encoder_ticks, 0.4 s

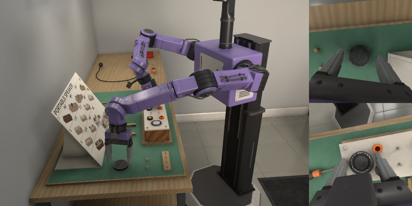R joints 110 35 71 104 -26 -98 -68, 408 -76 111, -32 11 -94, 33 94 0, 68. L joints 104 11 43 43 -33 -84 -79, 690 222 53, 10 14 -98, 81 -58 0, 76. Torso joints 690. Base. Camera 872 1084 732, -33 -83 -45, -92 39 -4
3299,2441,2856,3232,1757,932,1269,68,3234,2173,2540,2541,1675,1091,1153,76,690,0,0,2048

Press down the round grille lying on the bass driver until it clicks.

3319,2445,2859,3248,1751,933,1283,68,3234,2174,2540,2543,1674,1092,1153,76,690,0,0,2048
